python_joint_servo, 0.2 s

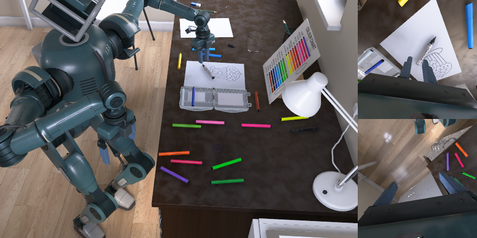R joints 114 52 -88 108 -69 105 -120, 400 -221 1064, -1 -1 -100, 0 100 -1, 110. L joints 84 118 -97 105 94 -71 -33, 226 591 840, 12 -4 -99, 31 95 0, 27. Torso joints 329. Base. Camera 972 -772 1937, -39 60 -70, 83 55 1
right.servo_j([1.986, 0.899, -1.532, 1.889, -1.200, 1.839, -2.098])
right.gripper.move(0.110)
left.servo_j([1.461, 2.061, -1.700, 1.829, 1.633, -1.231, -0.573])
left.gripper.move(0.027)
torso.move(0.329)
base.move(0.000, 0.000, 0.000)

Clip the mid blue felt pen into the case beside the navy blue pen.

right.servo_j([1.988, 0.898, -1.530, 1.886, -1.197, 1.843, -2.098])
left.servo_j([1.434, 2.028, -1.685, 1.648, 1.648, -1.255, -0.475])
torso.move(0.327)
